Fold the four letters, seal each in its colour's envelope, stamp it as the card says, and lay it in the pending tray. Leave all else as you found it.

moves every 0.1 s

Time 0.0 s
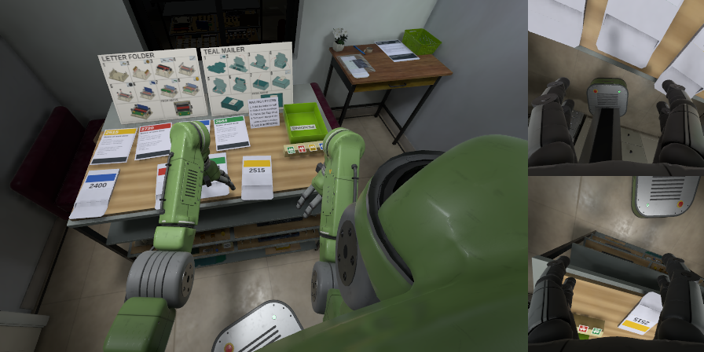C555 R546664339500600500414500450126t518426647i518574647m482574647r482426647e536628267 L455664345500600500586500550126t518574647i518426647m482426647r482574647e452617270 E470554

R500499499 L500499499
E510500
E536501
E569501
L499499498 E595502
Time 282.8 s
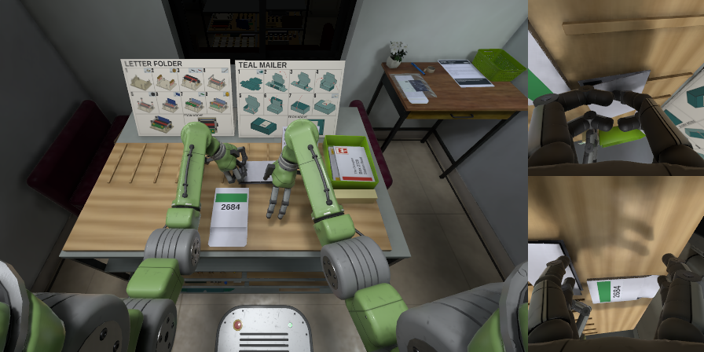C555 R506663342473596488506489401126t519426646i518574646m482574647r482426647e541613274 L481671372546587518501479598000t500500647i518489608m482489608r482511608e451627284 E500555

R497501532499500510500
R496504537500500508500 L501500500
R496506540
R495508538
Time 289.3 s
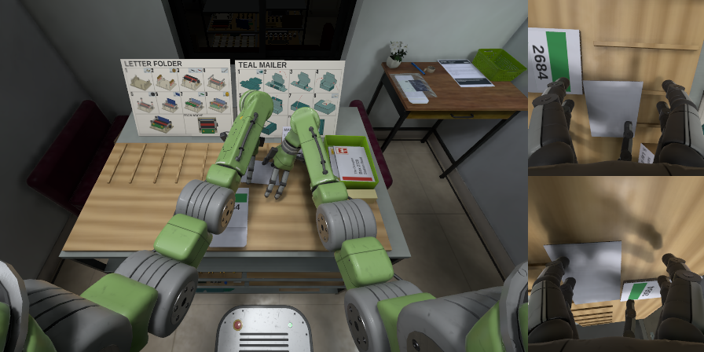C555 R505671362463592488506490401126t518426646i518574646m482574647r482426647e541612293 L482664373480598498498501600126t518574647i518426647m482426646r482574646e470608301 E500555

L506508495
Rt501501501 L507511495t500495500i500504500m500505500r500495500
L506511496500500499500t500496500i500504500m500504500r500496500
L502510497
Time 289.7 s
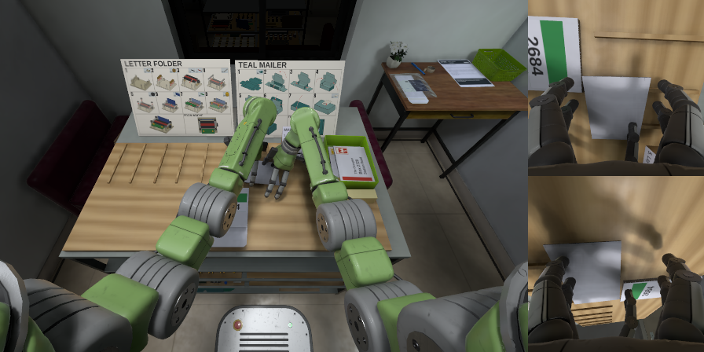C555 R505670362463592488506490401126t518425646i518574646m482574647r482426647e540612293 L484668372480598498498502600118t518567647i518433647m482434647r482567647e471610300 E500555

L500508498t500499501i500505501m500505501r500495501
L498508499t500501500i500501500m500501500r500499500
L498508499t500499501i500503501m500504501r500497501
Lt500494501i500508502m500509502r500491502
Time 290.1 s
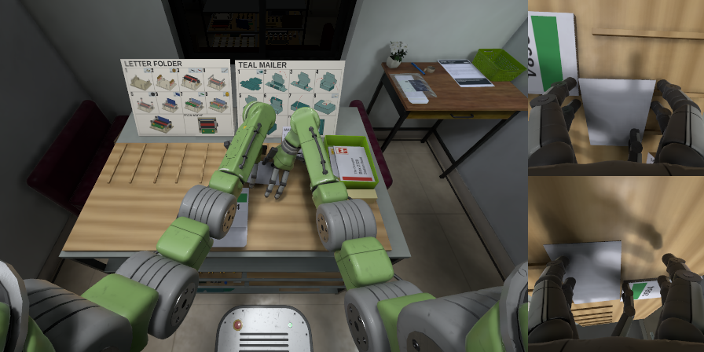C555 R505670362463592488506490401126t518425646i518574646m482574647r482426647e541612293 L484672372480598498498502600114t518566648i518436648m482437647r482564647e471611300 E500555

Rt501502501 Lt500499500i500501500m500501500r500499500
Lt500501499i500497499m500496499r500503499
Li500495498r500506498
Lt500498499i500499499m500500499r500500499
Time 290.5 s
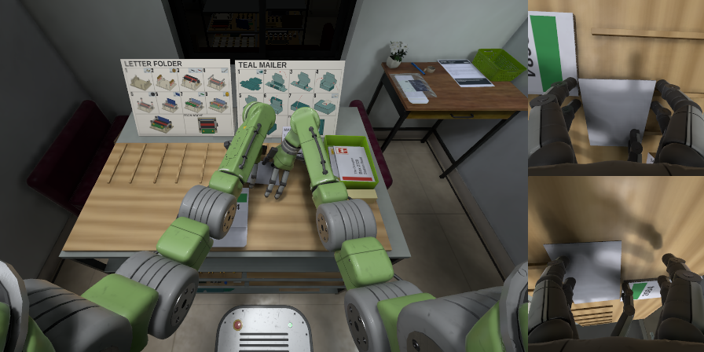C555 R505670362463592488506490401126t519426647i518574646m482574647r482426647e541612293 L484672372481598498498502600114t518565647i518435647m482436647r482565647e470612300 E500555

Lt500494499i500503499m500503499r500496499
Lt500493500i500504500m500504500
Li500504500m500505500r500495500
Li500505500m500505500r500494500
Rt500502500 Lt500503500m500505500r500494500
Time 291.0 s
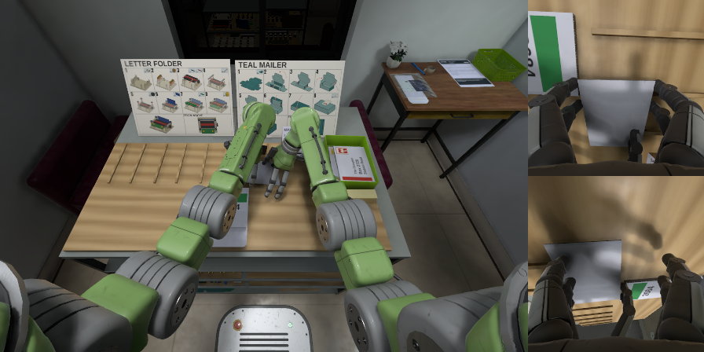C555 R505670362463592488506490401126t519426647i518574646m482574647r482426647e541612293 L484672372480598498498502600102t518559647i518441647m482441646r482559646e470612300 E500555

Lt500502500i500500499m500501500r500498500
Lt500498500i500505501m500506501r500493501
Lt500492501i500511502m500512502r500487502
Rt500502501 Lt500493501
hold
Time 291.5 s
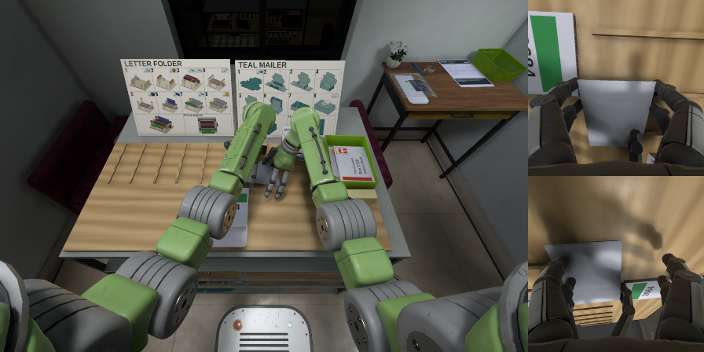C555 R505670362463592488506490401126t519426646i518574646m482574647r482426647e541612293 L484672372480598498498502600100t518558647i518443647m482443647r482558647e470612300 E500555

Lm500511501
hold
Rt500502501
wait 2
R500494495t500502501
R501488491
R506481486t500500501
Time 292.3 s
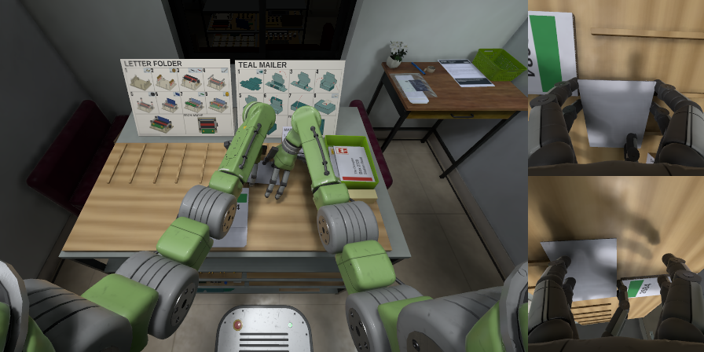C555 R506667360463592488506489401126t518428647i518574646m482574647r482426647e541612291 L484672372480598498498502600099t518558647i518443647m482443647r482558647e471611300 E500555

R513479480499502500500t500499500 L500498498
R523482473497505499500t500499499 L500493497
R533487467496508499500t500499499 L500486496
R540491464496509499500 L500481495500499500500
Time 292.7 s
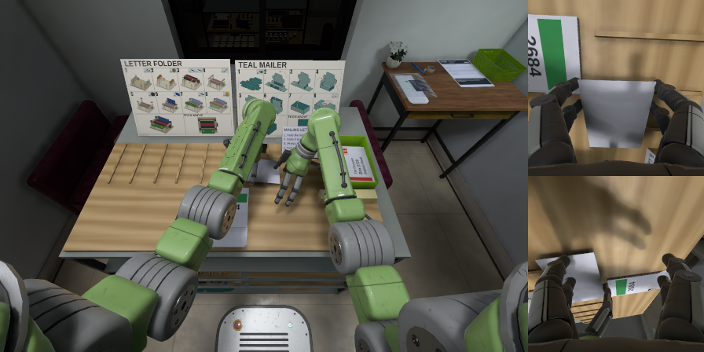C555 R516661349463592488498486401126t518426647i518574646m482574647r482426647e545611281 L484668371481598498498502600099t518558647i518443647m482443647r482558647e470611299 E500555

R541492464495510499500 L499480493500498500500
R531493473495515497500e510501475 L498486485500494500500
R517496486495521496500 L497494475501489499500
R501499500495524495500 L496500465501483498500
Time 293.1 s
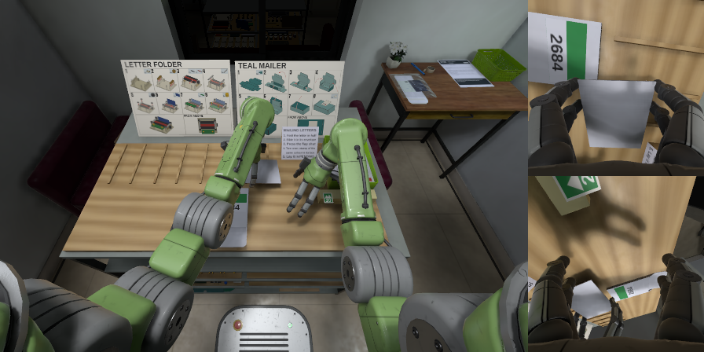C555 R527660340464593492473481406126t518426647i518574646m482574647r482426647e549612270 L483664364482598497487500599099t518558647i518443647m482443647r482558647e469611295 E500555

R490501510495526494500 L495503458501479498500e489514469
R484501516496526493500 L495504453501476498500
R484502517496527493500e492502511 L495504450501475497500e493507478
R484502516497526494500 L495504449500475497500
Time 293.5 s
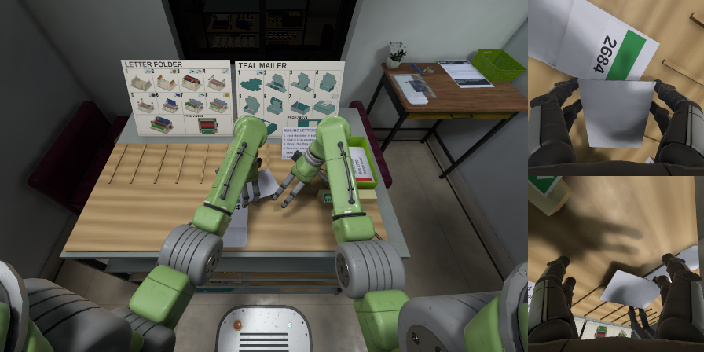C555 R522661347471596498438479424126t518426647i518574646m482574647r482426647e547612272 L482666345487599494454500589099t518558647i518443647m482443647r482558647e464616280 E500555

R484501516497526494500 L495504449501475497500
R484501516497527494500 L495504449501475497500
R484501516497527494500 L495504449501475498500
R484502517497527494500 L496505450500475498500e484505456
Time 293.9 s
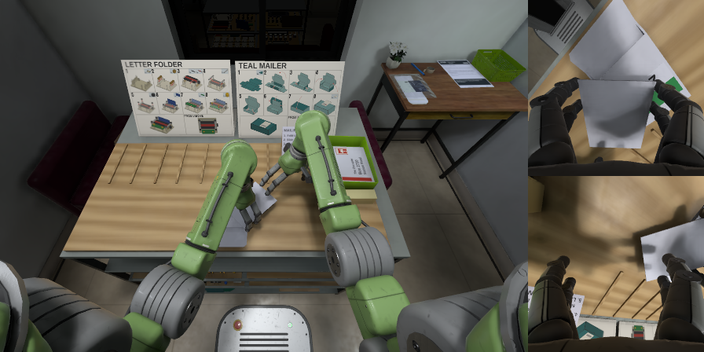C555 R516662354478598502415482450126t518426647i518574646m482574647r482426647e543611277 L480667327492600494429499571099t518558647i518443647m482443647r482558647e457618260 E500555

R484502517497526494500 L496504452500476497500e484507458
R484502517497526494500 L496504458500479497500e485506463
R484501517497527494500 L497503465500483498500e488504469
R484502517497527494500 L498503474500487499500e491503479
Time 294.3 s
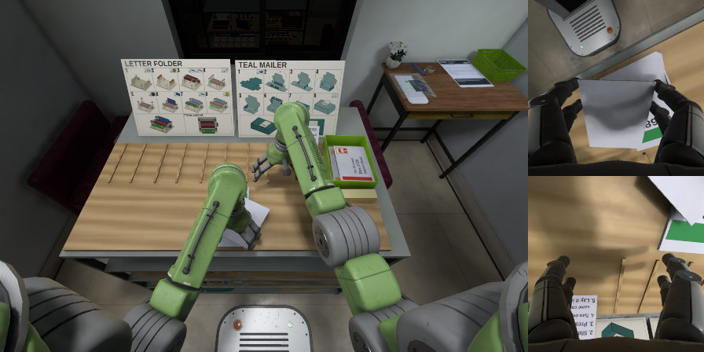C555 R509662363490599503401490491126t518426647i518574646m482574647r482426647e537606285 L479668309498600494410501545099t518558647i518443647m482443647r482558647e451620244 E500555

R485501516497526494500 L499502483499492499500e494501486
R486501515498524495500 L500500492499496500500e498499495
R488501514498521495500e486493520 L500500497e500498500
R490501510499516496500e489498516 Le500498501
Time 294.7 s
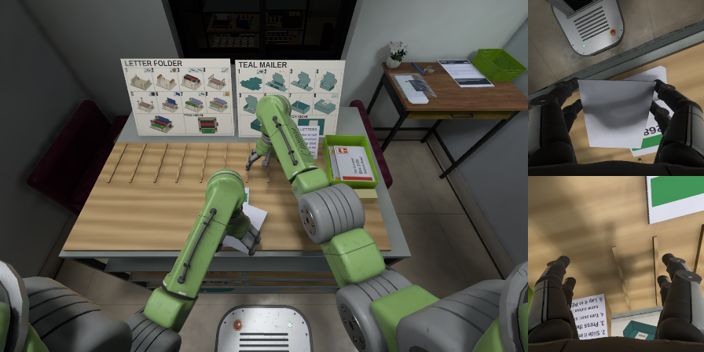C555 R504663369498600501403498524126t518426647i518574646m482574647r482426647e531601294 L479668306499600493408502539099t518558647i518443647m482443647r482558647e450619240 E500555

R494500506499511498500
R497499502500505499500
hold
R501499498
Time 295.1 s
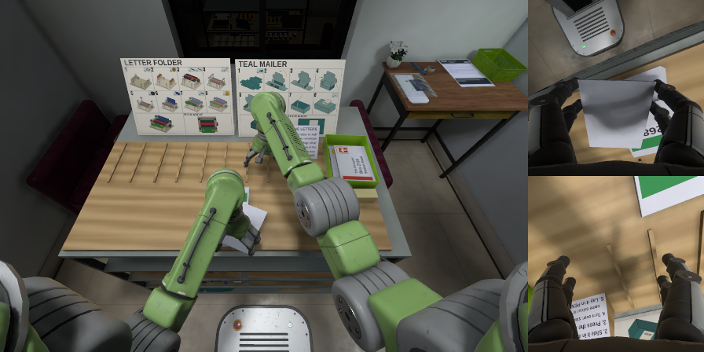C555 R502662370500600500405500531126t518426647i518574646m482574647r482426647e529600297 L479667305499600493408502540099t518558647i518443647m482443647r482558647e450619240 E500555

hold
hold
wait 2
R501500500 L501500499
hold
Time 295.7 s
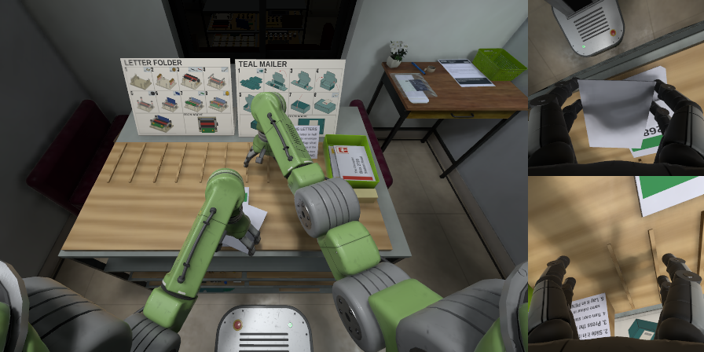C555 R503662370500600500405500531126t518426647i518574646m482574647r482426647e529600297 L479667306499600493408502540099t518558647i518443647m482443647r482558647e450619240 E500555

hold
hold
B498499505
B493495517
B486490535
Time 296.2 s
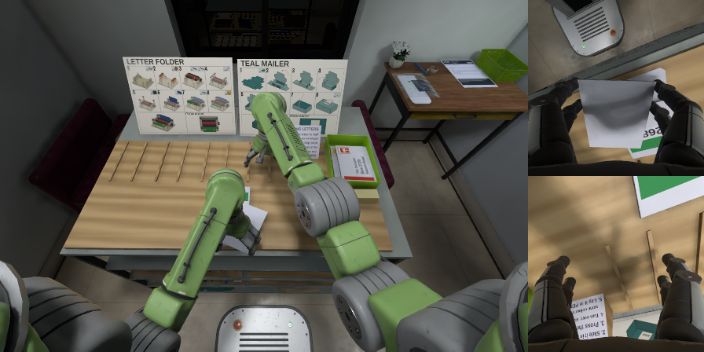C555 R503663370500600500405500531126t518426647i518574646m482574647r482426647e529600296 L479668305499600493408502540099t518558647i518443647m482443647r482558647e450619239 E500555

B480485551
B476482562
B475481566
B476482564
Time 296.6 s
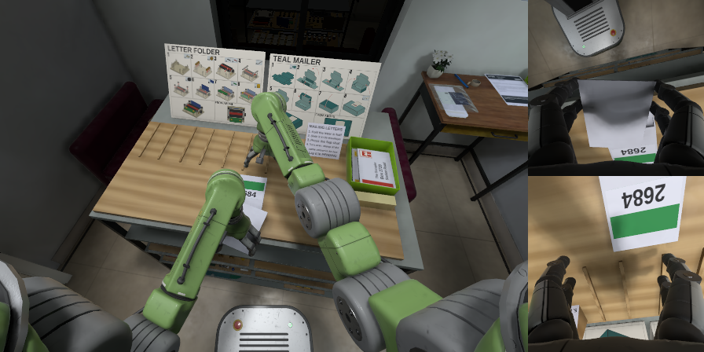C555 R503662370500600500405500530126t518426647i518574646m482574647r482426647e528600296 L479667305499600493408502540099t518558647i518443647m482443647r482558647e450619237 E500555

B479484556
B484488542
B491493524
hold
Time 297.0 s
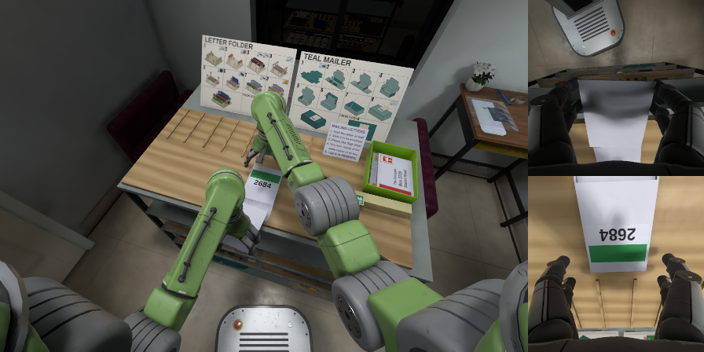C555 R503662371500600501405500530126t518426647i518574646m482574647r482426647e528600298 L479667306499600493408502540099t518558647i518443647m482443647r482558647e450619241 E500555

hold
R499500500
hold
hold
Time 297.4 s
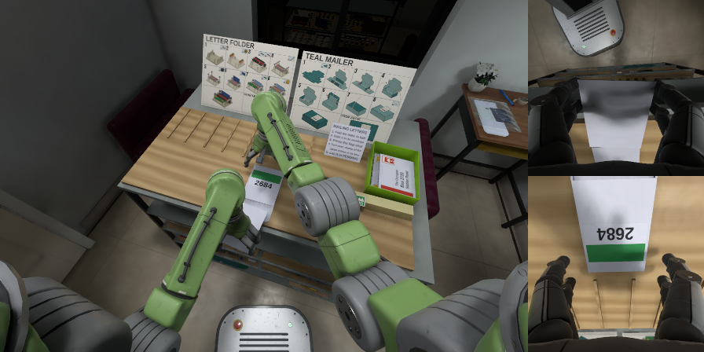C555 R503663370500600500405500531126t518426647i518574646m482574647r482426647e529600296 L479668305499600493408502540099t518558647i518443647m482443647r482558647e450619239 E500555

hold
hold
hold
hold
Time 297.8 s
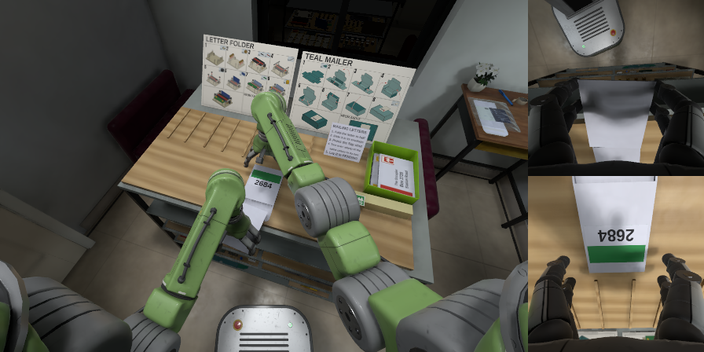C555 R503662370500600501405500530126t518426647i518574646m482574647r482426647e529600297 L479667306499600493408502540099t518558647i518443647m482443647r482558647e450619240 E500555

hold
hold
hold
hold
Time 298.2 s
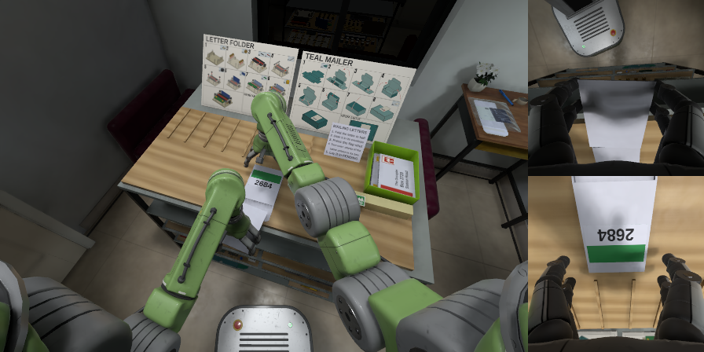C555 R503662370500600500405500530126t518426647i518574646m482574647r482426647e529600297 L479668306499600493408502540099t518558647i518443647m482443647r482558647e450619240 E500555

hold
R500505498e500506501 L501501501499500501500
R499512498 L502502503498500501500
R499517497 L502504505496500502500
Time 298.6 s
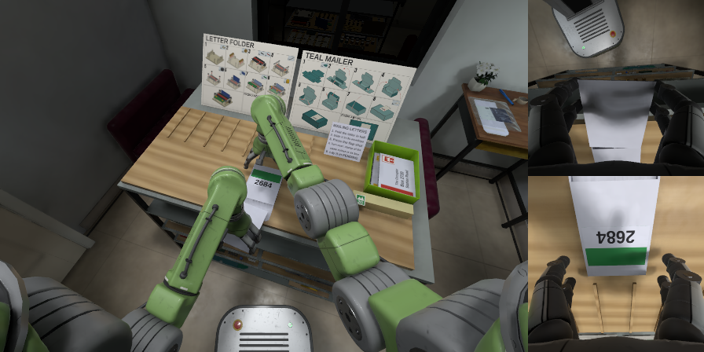C555 R502665370500600500405500531126t518426647i518574646m482574647r482426647e529601297 L479668307498600491408502540099t518558647i518443647m482443647r482558647e450618242 E500555

R499517497e500504500 L503504505496500502500e507502515
R500515497 L503503505496500502500
R500511498 L502502503497500501500
R500508499500500500500 L501501501
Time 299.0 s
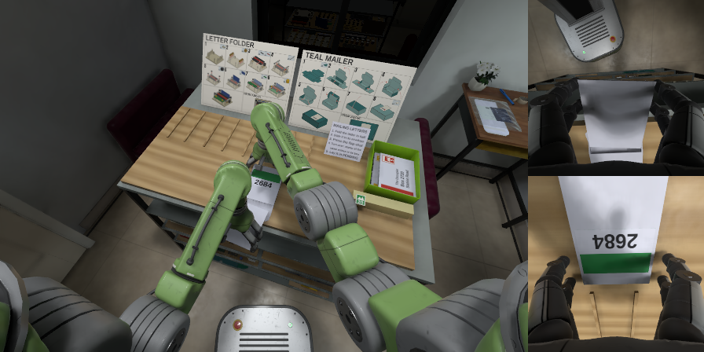C555 R502671369500600500405500530126t518426647i518574646m482574647r482426647e529603296 L480669308495599485408502539099t518558647i518443647m482443647r482558647e453618247 E500555

R500508498
R500507499 L500500499
R501507499
R501504499
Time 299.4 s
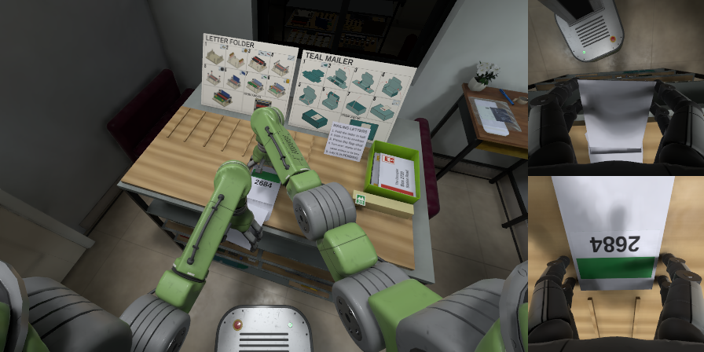C555 R502674369500600500405500530126t518426647i518574646m482574647r482426647e529604297 L480669309496599485408502539099t518558647i518443647m482443647r482558647e453618247 E500555

hold
hold
Rt500505500i500494500m500495500r500505500 L501501501500500501500
L502503503499500501500
Rt500505500i500494500m500495500r500505500 L502504504
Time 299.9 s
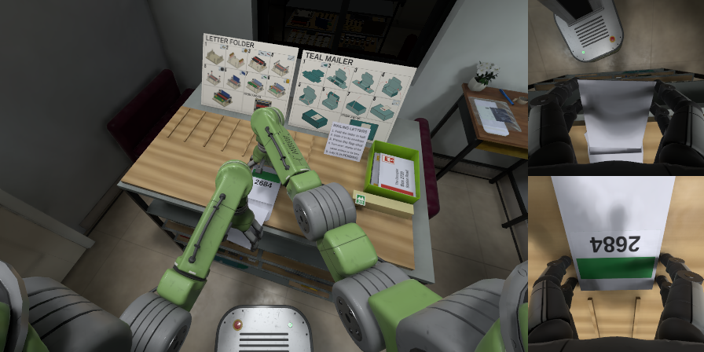C555 R502674369500600500405500531124t518429647i518570646m482571647r482430647e529604297 L480670309495599485408501540099t518558647i518443647m482443647r482558647e453618249 E500555

Rt500504500i500494500m500495500r500505500 L502504504499500500500
Rt500504500i500494500m500495500r500505500 L502504504
Rt500504500i500494500m500494500r500505500 L502503505
Ri500499500m500494500r500501500 L503502505501499500500
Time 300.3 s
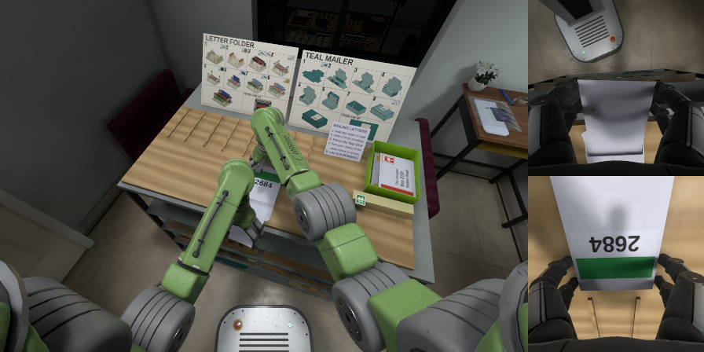C555 R502674369500600500405500531117t518432646i518566646m482567646r482433646e529604297 L481671311495599484408502539099t518558647i518443647m482443647r482558647e454619251 E500555

R500500499t500499501i500499501m500493501 L503501506
Rt500503501i500491502m500494502r500508502 L504500507
Rt500508502i500485503m500489503r500514503 L504500507501499500500
Rt500512503i500481503m500485504r500520504 L505501506501498500500
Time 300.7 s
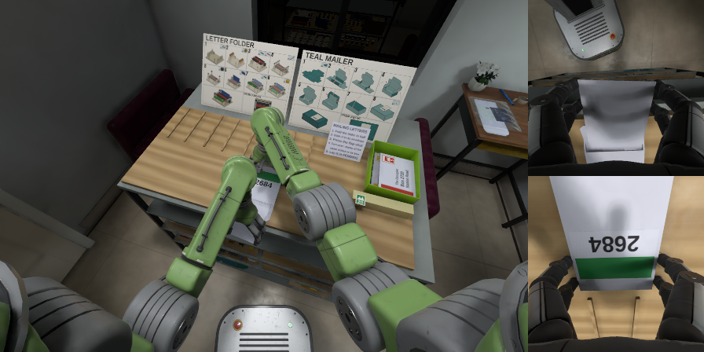C555 R502674369500600500405500530116t518433646i518565646m482565646r482433646e529604297 L482672315495599485408501538099t518558647i518443647m482443647r482557647e455619254 E500555

Rm500484503r500519503 L506502506502497499500
L507503506504496498500
Rt500510502 L506504505505496498500
L505506503506496498500
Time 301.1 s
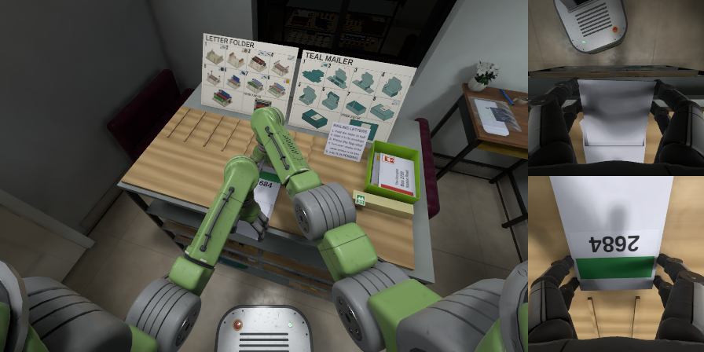C555 R502674369500600500405500530115t518433647i518564646m482565647r482434646e528604297 L485673317497599489406501534099t518558647i518443647m482443647r482557647e456621254 E500555

L504507502508497498500
L502507501508499498500t500494501i500508501
L500505500506500498500
hold
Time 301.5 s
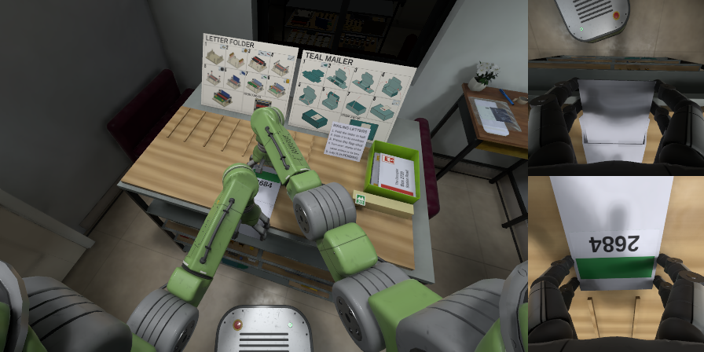C555 R502674369500600500405500530115t518433647i518565646m482565647r482434646e528604297 L486676319500600498405501531099t518558647i518443647m482443647r482557647e454625250 E500555

hold
hold
L501500499t500496501i500506501m500508501r500491501
L501500498t500499500i500502500m500503500r500497500
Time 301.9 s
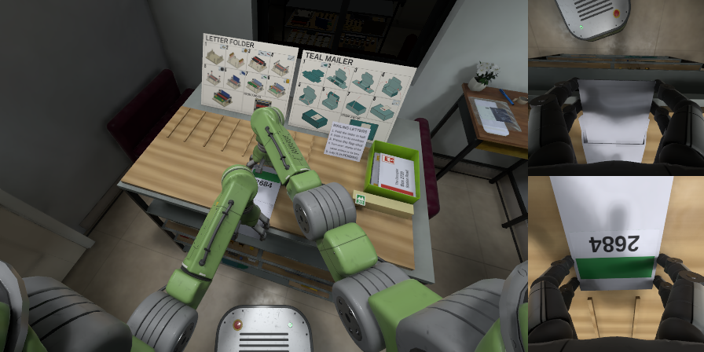C555 R502674369500600500405500530115t518433647i518565646m482565647r482434646e528604297 L486676319501600499405501531099t518558647i518443647m482443647r482557647e454625250 E500555

Lt500501500i500499500m500499500r500501500
L500500499t500501500i500499500m500499500r500501500
Lt500502500i500498500m500498500r500502500
Lt500502500i500498500m500498500r500502500
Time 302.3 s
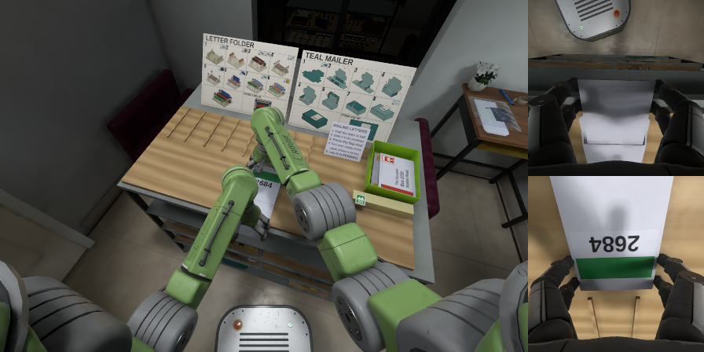C555 R502674369500600500405500530115t518433647i518565646m482565647r482434646e528604297 L486677318501600499405501531104t518561647i518440647m482441647r482559646e454625249 E500555

Lt500505500i500494500m500494500r500506500
L500498499t500510500i500489500m500489500r500511500
L499494493t500511500i500488500m500487500r500513500
L497489485
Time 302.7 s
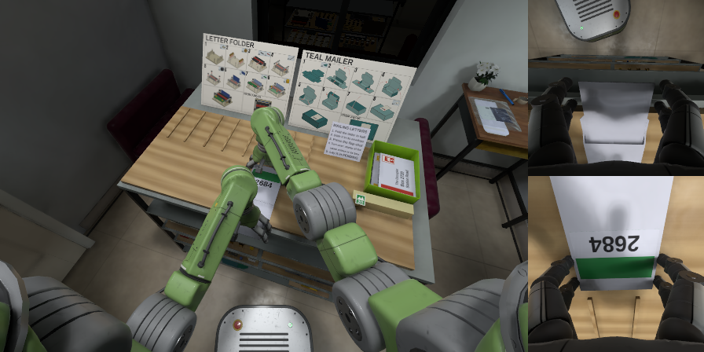C555 R502674369500600500405500530115t518433647i518565646m482565647r482434646e528604297 L485675317501600499405501531126t518572647i518428647m482428647r482572646e454625248 E500555

L494486477499497501500
L492485473498493504500t500501500i500499500
L490487472497489506500
L488490474496488507500e494491488
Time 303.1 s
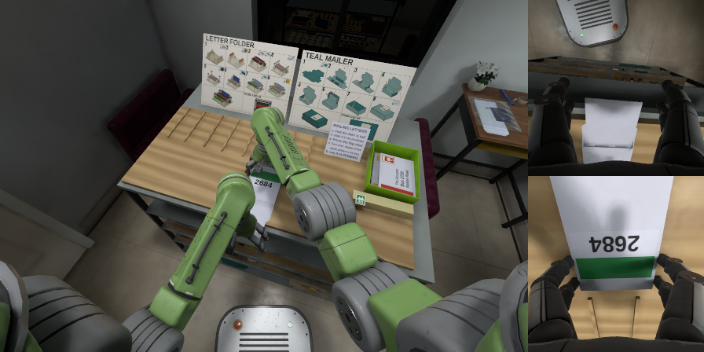C555 R502674369500600500405500531115t518433647i518565646m482565647r482434646e529604297 L482670307497600497403497523126t518574647i518426647m482426647r482574646e450621241 E500555

Re500499501 L481494481496489506500e495497490
L474497489497491505500
L468502498
L467505504499498501500
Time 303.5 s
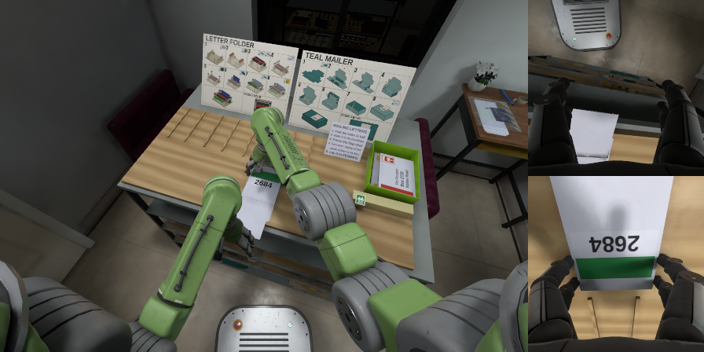C555 R502674369500600500405500530115t518433647i518564646m482565647r482434646e528604297 L470669303491599492401492511126t518574647i518426647m482426647r482574647e448620237 E500555

L473508507
L482509507
L493507507
L501502508
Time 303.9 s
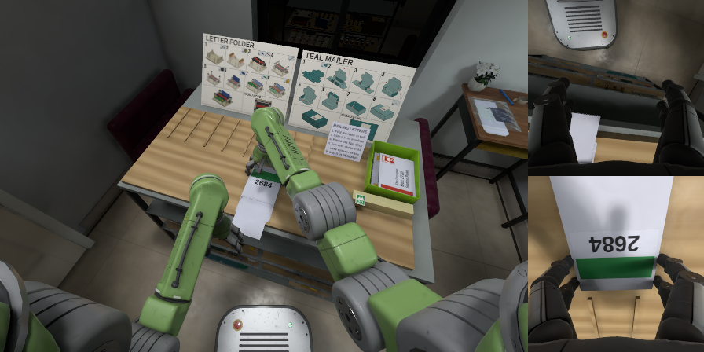C555 R502674369500600500405500530115t518433647i518564646m482565647r482434646e529604297 L464672306491599492401492510126t518574647i518426647m482426647r482574647e449623237 E500555

L506500515501498501500
L509499523501497501500
L511499527500496500500
L510499526500496500500
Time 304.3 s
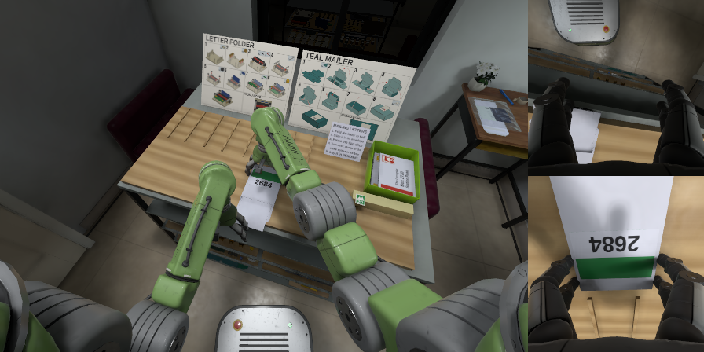C555 R502674369500600500405500530115t518433647i518564646m482565647r482434646e529604297 L467672315491599491401491506126t518574647i518426647m482426647r482574647e452622246 E500555

L507499517
L504499508501499500500
L501495502
L501491501501499500500
